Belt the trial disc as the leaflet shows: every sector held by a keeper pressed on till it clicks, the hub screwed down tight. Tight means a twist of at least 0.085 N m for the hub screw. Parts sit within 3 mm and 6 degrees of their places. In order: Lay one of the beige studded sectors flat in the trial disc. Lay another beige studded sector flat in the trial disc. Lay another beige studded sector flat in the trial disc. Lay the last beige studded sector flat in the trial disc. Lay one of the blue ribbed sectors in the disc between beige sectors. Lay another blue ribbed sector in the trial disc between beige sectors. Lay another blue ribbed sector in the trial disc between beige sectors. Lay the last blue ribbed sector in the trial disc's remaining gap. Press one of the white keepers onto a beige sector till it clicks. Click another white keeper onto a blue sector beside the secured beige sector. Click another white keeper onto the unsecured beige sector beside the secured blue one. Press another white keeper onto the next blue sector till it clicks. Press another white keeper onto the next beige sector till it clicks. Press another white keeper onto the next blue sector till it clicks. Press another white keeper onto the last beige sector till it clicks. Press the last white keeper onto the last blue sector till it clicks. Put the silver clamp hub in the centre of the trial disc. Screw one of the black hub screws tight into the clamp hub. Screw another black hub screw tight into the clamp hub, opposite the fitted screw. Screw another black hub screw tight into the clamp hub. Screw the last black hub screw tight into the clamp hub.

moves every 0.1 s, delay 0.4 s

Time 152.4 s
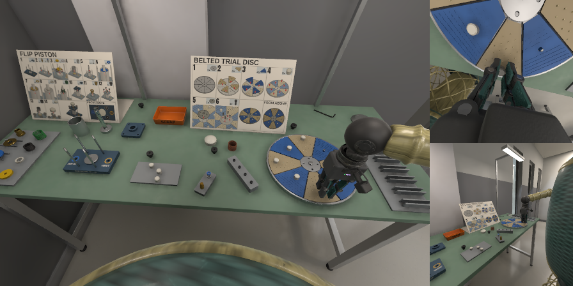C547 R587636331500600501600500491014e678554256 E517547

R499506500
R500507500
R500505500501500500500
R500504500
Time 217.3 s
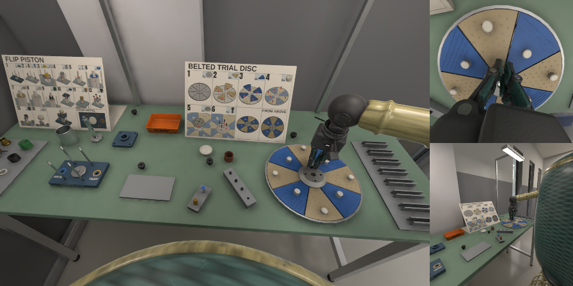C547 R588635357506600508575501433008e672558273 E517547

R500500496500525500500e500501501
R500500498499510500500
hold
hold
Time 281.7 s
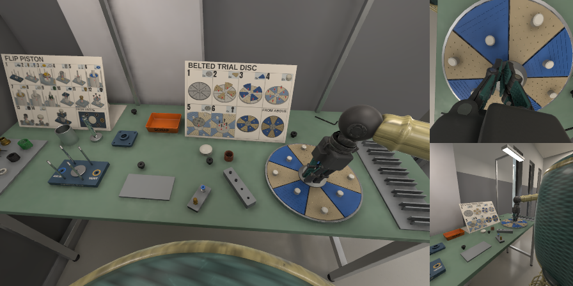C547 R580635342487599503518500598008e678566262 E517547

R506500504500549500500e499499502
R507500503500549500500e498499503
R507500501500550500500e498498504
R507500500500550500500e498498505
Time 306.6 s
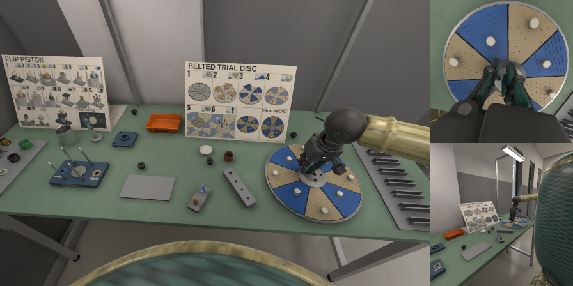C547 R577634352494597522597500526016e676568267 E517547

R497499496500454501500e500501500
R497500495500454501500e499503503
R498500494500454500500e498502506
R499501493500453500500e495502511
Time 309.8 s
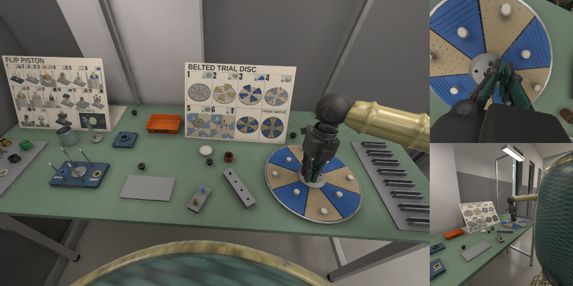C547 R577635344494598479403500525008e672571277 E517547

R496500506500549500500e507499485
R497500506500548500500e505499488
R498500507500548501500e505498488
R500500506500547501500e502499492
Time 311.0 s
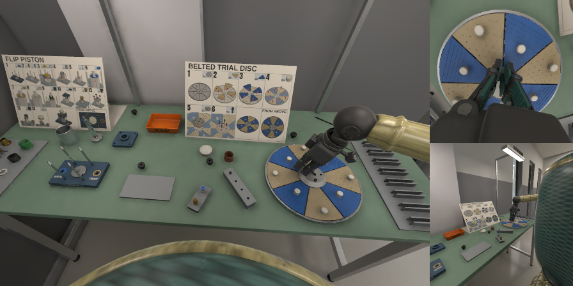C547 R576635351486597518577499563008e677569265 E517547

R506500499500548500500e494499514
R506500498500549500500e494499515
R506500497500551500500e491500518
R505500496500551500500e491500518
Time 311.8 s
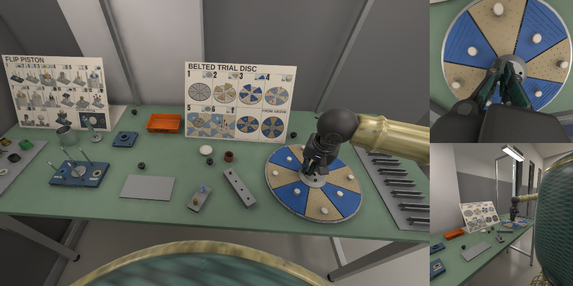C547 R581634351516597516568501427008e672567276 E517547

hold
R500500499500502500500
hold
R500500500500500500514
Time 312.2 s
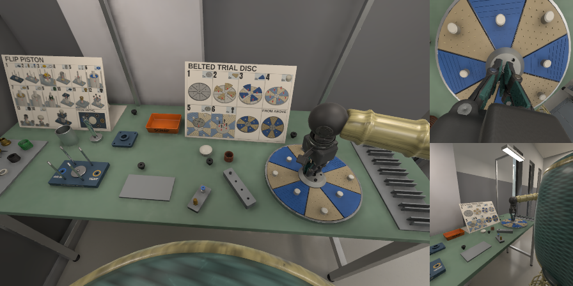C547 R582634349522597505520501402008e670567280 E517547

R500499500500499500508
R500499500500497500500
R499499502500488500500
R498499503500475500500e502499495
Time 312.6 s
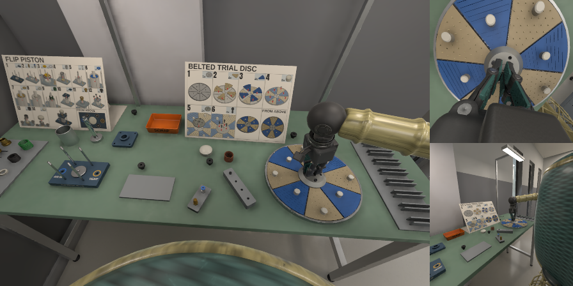C547 R582634348522597504515501401008e670568280 E517547

R497499505500463500500
R496500505500453500500e506500487
R495500505500449500500e508503484
R494500504500449500500e507502484
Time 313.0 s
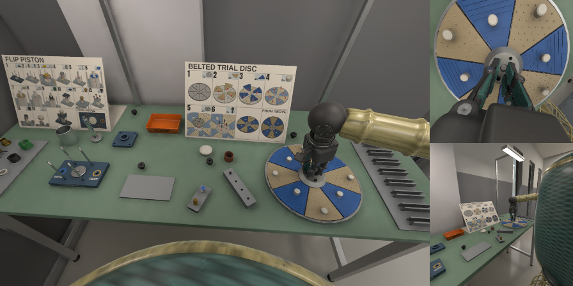C547 R582634349521597507528501404016e670567279 E517547

R494499503500450500500e508500483
R493500502500451500500e507501484
R493499501500452500500e507502485
R493500500500453500500e506502487
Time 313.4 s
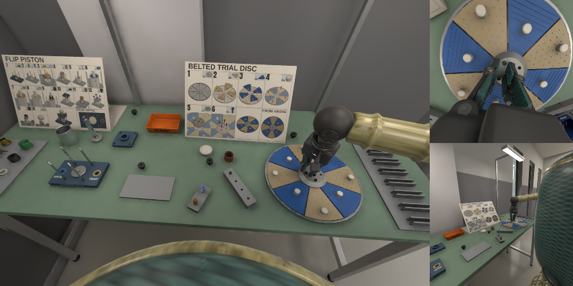C547 R580634351511597520587500451016e673567274 E517547

R494499499500453501500e504502489
R494500497500454501500e504504490
R494500496500454501500e504503492
R495500496500454500500e501503498
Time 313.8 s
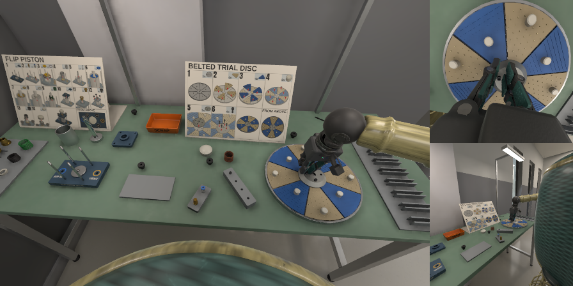C547 R578634352498597522599499512016e676567268 E517547

R496500496501454500500e500501500
R496501494500454500500e500502502
R498500493500454500500e499503504
R499499494500453500500e498503507
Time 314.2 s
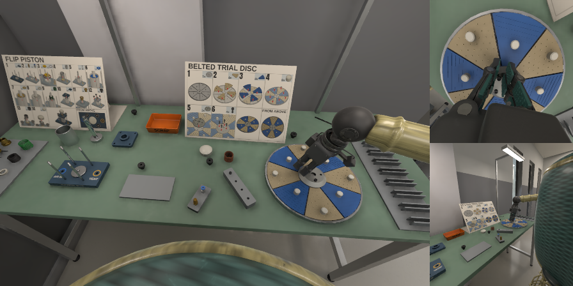C547 R575634351484597516569500572016e677569265 E517547

R500500494500452500500e495501512
R501501494500451500500e494501514
R502500494500449500500e493501516
R504500494500447500500e493502516
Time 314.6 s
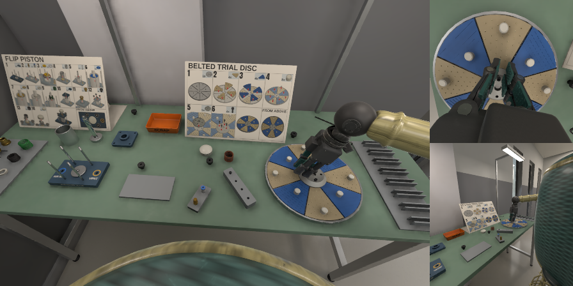C547 R574634348478597503508499600016e676569267 E517547

R505499495500446500500e493500516
R506500496500445499500e492498517
R506500497500445499500e492499517
R506500499500444499500e492497516
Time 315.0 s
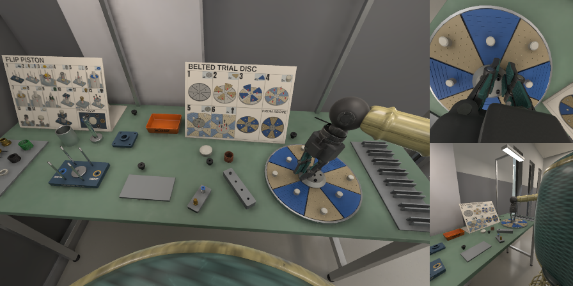C547 R575635345483597485430499572016e674571273 E517547

R507499501500444500500e492496514
R507500501500448500500e495500509
R506499503500457500500e497497506
R503500502500471499500e496497506
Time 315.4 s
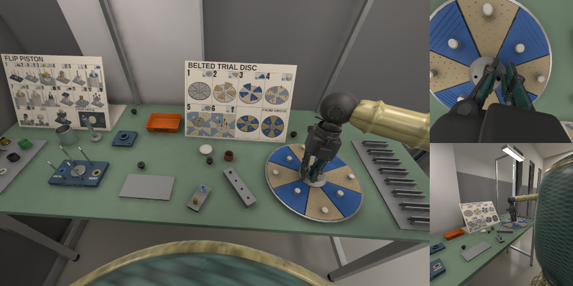C547 R578634344500598479400500498016e670570280 E517547

R501500501500486499500
hold
hold
hold
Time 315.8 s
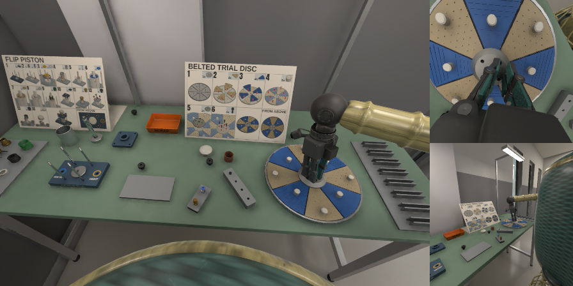C547 R581634345513598483420500440016e669569283 E517547

R499500500500502500484
R498500499500505500500
R497500498500516500500
R496500498500529500500e502502497
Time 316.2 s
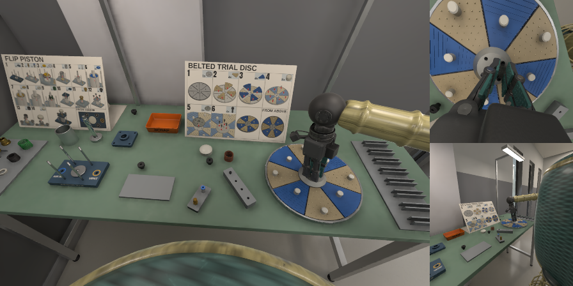C547 R581634345514598483422500437016e669568283 E517547

R493500498500543500500e504506494
R492501498500553500500e505505491
R491501500500556500500e507503487
R492501501500555500500e508502484
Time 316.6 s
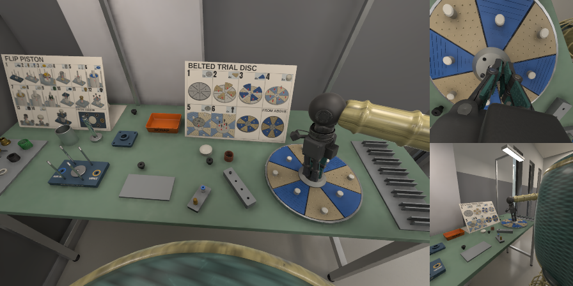C547 R580634344511598481413500451008e669568282 E517547

R492501503500555500500e508503484
R493501504500554500500e507501485
R494501505500553500500e508499483
R495501506500552500500e508500483
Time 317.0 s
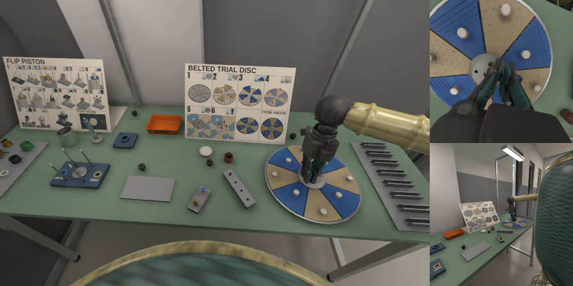C547 R577634344495598479403500525008e672570277 E517547

R496501506500550500500e506499486
R498501507500549500500e505498488
R499501507500548501500e503499490
R500501506500546501500e504499490
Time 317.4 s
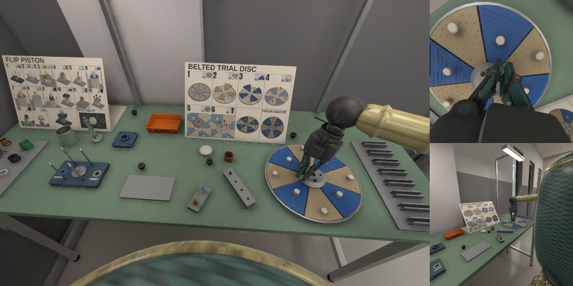C547 R575634346481598489450500587008e675570271 E517547

R501501506500546500500e503498493
R502501505500546500500e501499497
R503501505500546500500e500499500
R504501504500546501500e499496501
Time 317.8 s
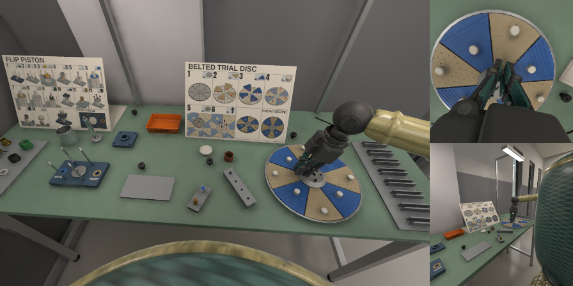C547 R574635349478597505520499598008e677570266 E517547

R505501503500546501500e498497503
R505501502500546500500e497499508
R505501501500547500500e496498511
R506501500499548500500e494499514
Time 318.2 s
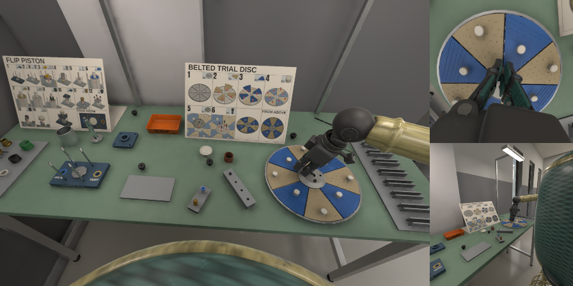C547 R576635351487597519582499557008e677568266 E517547

R506501499499548500500e495502514
R506501497500549500500e494500515
R505501496500550500500e492499517
R504501495500551500500e492499517
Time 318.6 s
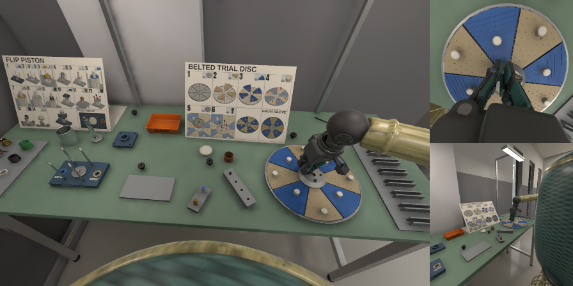C547 R578634352500597523600500500008e675567270 E517547

R504501494500552500500e491501517
R502501494500547500500e492501515
R501501494500540500500e494502511
R500500496500526500500e496502507
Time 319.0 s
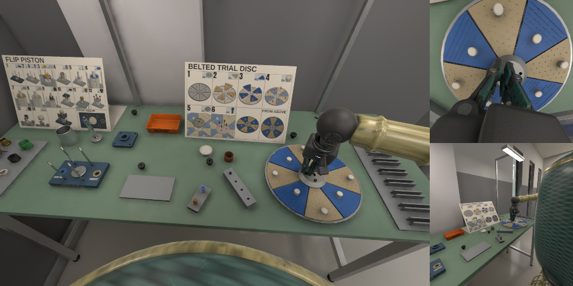C547 R581634351515597517574500433008e672567276 E517547

hold
hold
R499500499500500500500
hold
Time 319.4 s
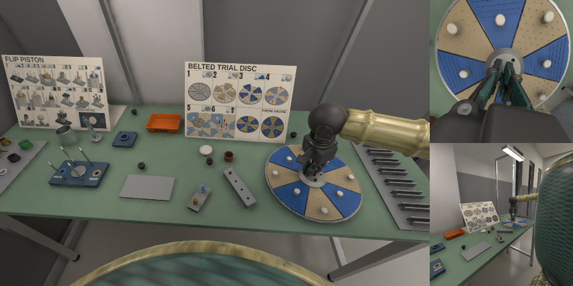C547 R582634349522597505519501402008e670567281 E517547

R499500500500499500515
R499500500500498500508
R499499500500497500500
R499498501500488500500
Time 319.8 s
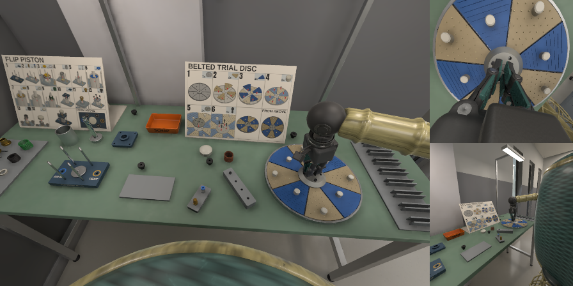C547 R582635348522597504515501401008e670568281 E517547

R499499503500475500500
R498500505500462500500e505500490
R496500506500454500500e508502486
R495500505500450500500e507502485
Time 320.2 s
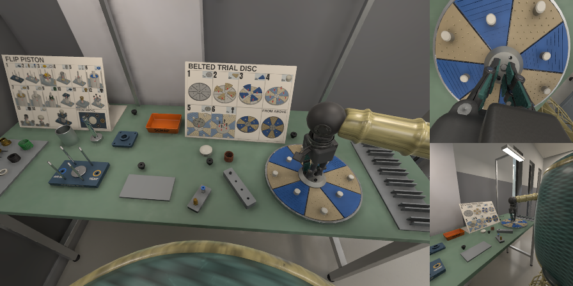C547 R582634349522597505519501402016e670567280 E517547

R494500504500449500500e507501484
R494500503500450500500e509501482
R493499502500451500500e508500483
R493500501500451500500e508503484
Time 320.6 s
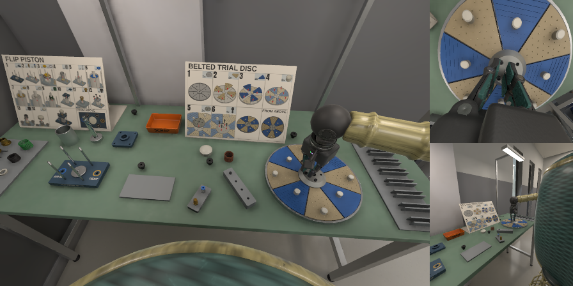C547 R581635351516597516570500428016e672567275 E517547

R493500500500452501500e505504487
R494499499500454501500e505501488
R494501497500454500500e504503491
R494500496501454500500e502502494
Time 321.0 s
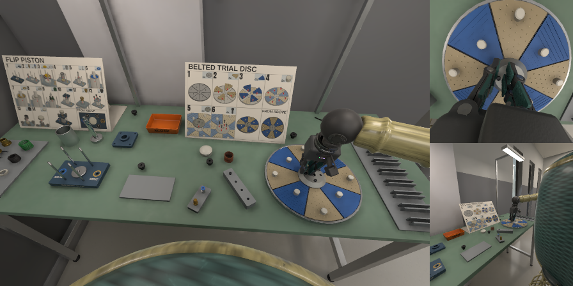C547 R578634352502597523600500494016e675567269 E517547

R495500496500454500500e501503498
R496500495500454500500e500501500
R496500494500454501500e500502501
R498500494500454500500e498503505
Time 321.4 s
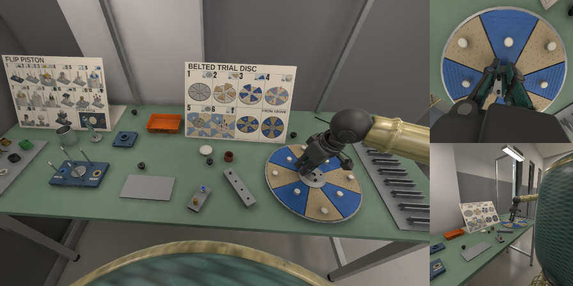C547 R576635351487597518581500559016e677569265 E517547

R499499494500453500500e497501508
R499500494500452500500e496502511
R501500494500451500500e495504513
R502500494500450500500e493501516
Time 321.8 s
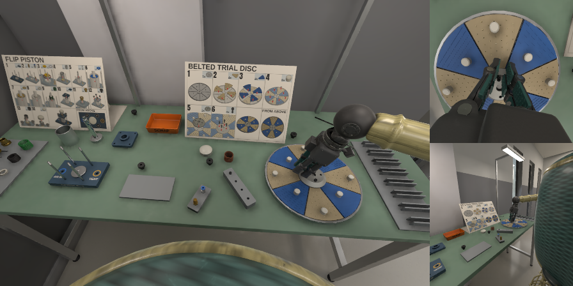C547 R574634348478597504517499599016e676569266 E517547

R504501494500449500500e493499515
R505500495500447499500e492499518
R506499496500446499500e492499517
R506500498500445500500e492498517
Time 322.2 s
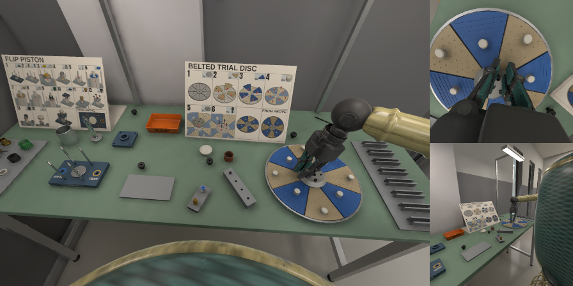C547 R575635346480597491455499589016e674571271 E517547

R507502498499444500500e492502516
R507500500500443500500e493498513
R506502501500447499500e494498511
R505500503500456499500e497498507
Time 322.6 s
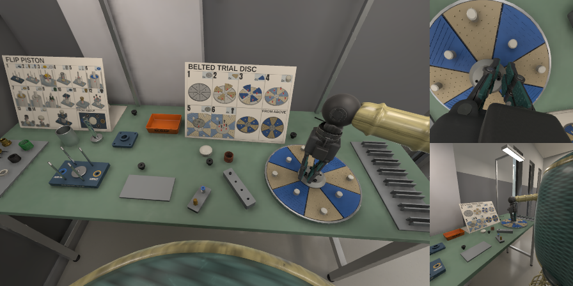C547 R577634344493598480405499531016e671569278 E517547

R504500503500469500500
R501500501500485500500
R500499500
hold
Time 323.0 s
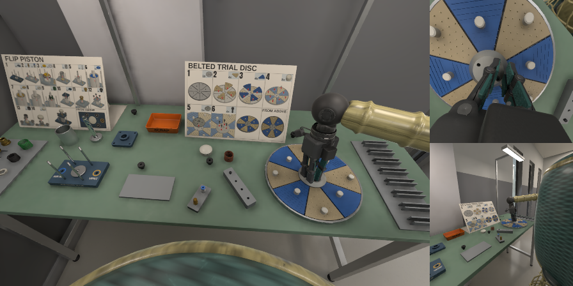C547 R580635344510598481411500455016e669569282 E517547

R500500500500500500500
hold
hold
R499500500500501500484
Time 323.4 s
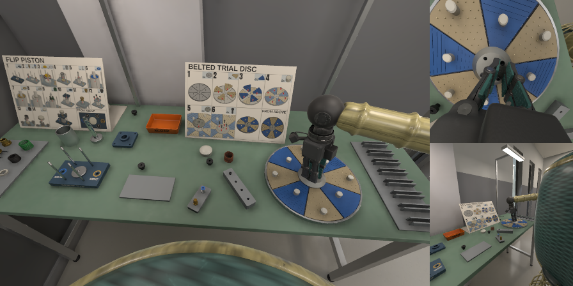C547 R581635345514598483422500437016e669569283 E517547

R499499499500505500500
R497499499500516500500
R496499498500529500500e501502497
R494499498500543500500e503504494
R492499498500553500500e506505490
R491500500500556500500e506503488
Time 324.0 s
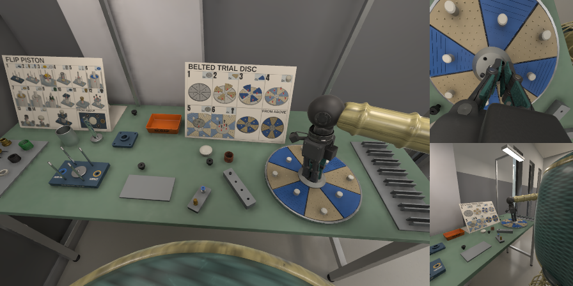C547 R581635345513598482418500442008e669569282 E517547

R492500501500555500500e507502486
R492500503500554500500e509503483
R493500504500555500500e508499483
R494500505500553500500e506501485
